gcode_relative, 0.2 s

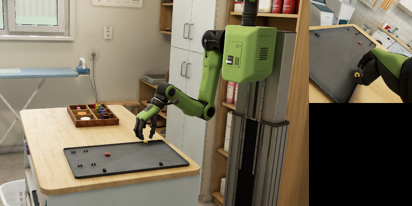R 467 -162 41, 4 5 -100, 99 -10 3, 31, tips 15 24 124, 23 69 125, 7 70 125, -10 40 66. Base. Camera 1434 1067 574, -61 -75 -24, -78 62 5

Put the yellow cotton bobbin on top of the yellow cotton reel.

G91 G1 X-0.2 Y-0.1 Z-11.1 A0.0 B0.0 C0.0 S31.0
